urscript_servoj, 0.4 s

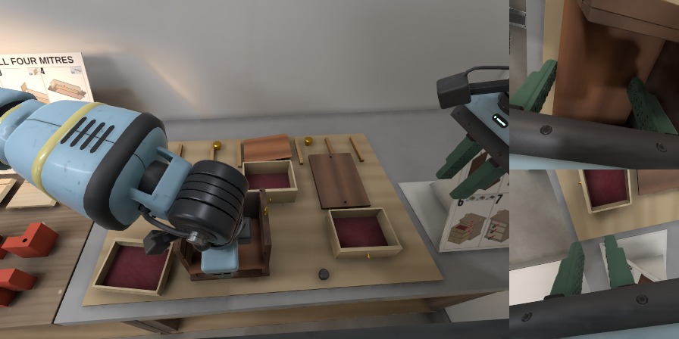R joints 150 67 -106 129 110 -95 -30, 368 -296 256, 0 0 -100, 100 1 0, 24. L joints 123 18 -106 126 -100 78 20, 354 39 94, 14 1 -99, 99 2 14, 78. Torso joints 415. Base. Head -3 50. Camera 186 -4 518, 64 -3 -77, -5 -100 0
servoj([2.6165, 1.1739, -1.8416, 2.2436, 1.9282, -1.6526, -0.5235]) # right
rq_move(199) # right
servoj([2.1519, 0.3159, -1.8535, 2.2027, -1.7481, 1.3566, 0.3554]) # left
rq_move(75) # left
set_torso([0.415])
set_base([0.000, 0.000, 0.0000])
set_head([-0.0525, 0.8737])

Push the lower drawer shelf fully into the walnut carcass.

servoj([2.6077, 1.1742, -1.8476, 2.2443, 1.9211, -1.6461, -0.5250]) # right
servoj([2.1504, 0.3188, -1.8679, 2.1697, -1.7468, 1.3385, 0.3197]) # left
set_torso([0.418])
set_base([0.000, 0.000, 0.0001])
set_head([-0.0541, 0.8736])
